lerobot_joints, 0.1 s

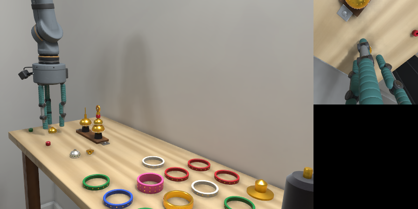R joints 55 -75 48 123 -4 10 24, 440 -24 36, 1 0 -100, -9 -100 0, 46. Torso joints 811. Base. Camera 98 -906 309, 67 71 -22, 74 -68 4
{"j1.pos": 55.3, "j2.pos": -75.4, "j3.pos": 47.5, "j4.pos": 123.2, "j5.pos": -4.0, "j6.pos": 10.4, "j7.pos": 23.8, "grip.pos": 36, "t1.pos": 810.7, "forward.pos": 0.0, "left.pos": 0.0, "turn_left.pos": 0.0}

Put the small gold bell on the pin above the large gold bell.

{"j1.pos": 55.5, "j2.pos": -75.7, "j3.pos": 50.7, "j4.pos": 122.3, "j5.pos": -3.7, "j6.pos": 7.7, "j7.pos": 25.0, "grip.pos": 15, "t1.pos": 810.8, "forward.pos": 0.0, "left.pos": -0.2, "turn_left.pos": 0.0}
